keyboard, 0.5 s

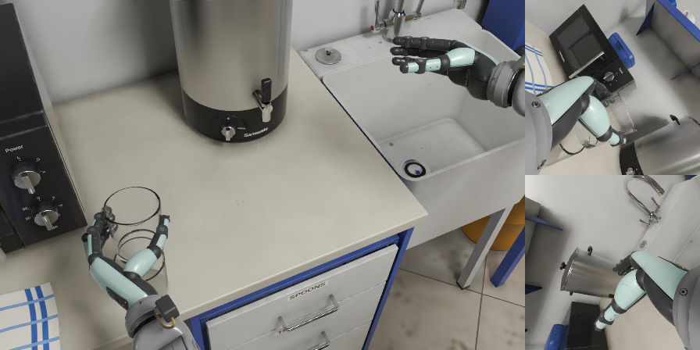R 218 499 668, -99 4 12, 13 34 93, 96, tips 15 -12 123, 21 106 124, 4 106 125, -13 107 122. L -181 637 461, 14 -2 99, 99 -3 -14, 69, tips 14 -3 124, 21 -87 126, 4 -86 125, -13 -86 122. Camera 822, 1 76 65, 100 -1 0

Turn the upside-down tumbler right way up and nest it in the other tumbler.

L> a1 f5 s2 j1 x15
